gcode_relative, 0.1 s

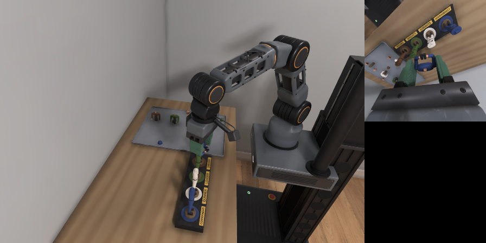R 398 372 235, 0 -1 -100, 35 94 -1, 45. Base. Camera 361 884 683, 15 -80 -58, -98 -21 3

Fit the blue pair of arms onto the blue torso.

G91 G1 X0.4 Y22.7 Z-4.2 A-0.1 B0.0 C5.1 S35.2
